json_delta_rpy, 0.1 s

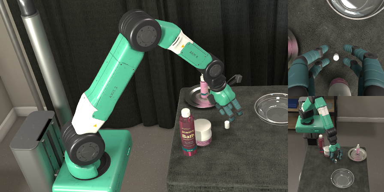R 513 312 65, 26 18 -95, 58 -82 0, 34, tips 18 -25 147, 18 25 146, -18 25 147, -18 -25 147. Camera 521 -832 1001, -22 78 -58, 97 17 -15

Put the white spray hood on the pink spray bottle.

{"arm": {"position": {"x": 0.0, "y": 0.1, "z": -5.2}}}
